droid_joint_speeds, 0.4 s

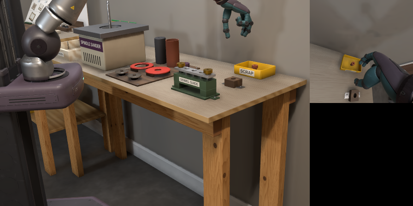R joints -7 42 19 66 -21 37 12, 705 214 167, 0 0 -100, 96 29 0, 49, tips 15 15 125, 24 79 125, 6 79 126, -10 40 66, -21 39 59. Torso joints 559. Base. Camera 411 -1158 421, -1 94 -34, 100 -1 -6

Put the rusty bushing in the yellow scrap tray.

[0.01, -0.02, 0.00, 0.03, 0.00, -0.01, 0.00, 0.49, 0.000, 0.000, 0.000, 0.000, 0.000, 0.000, 0.000, 0.000, 0.000, 0.000, 0.000, 0.000, 0.000, 0.000, 0.000, 0.000, 0.000, 0.000, 0.000]
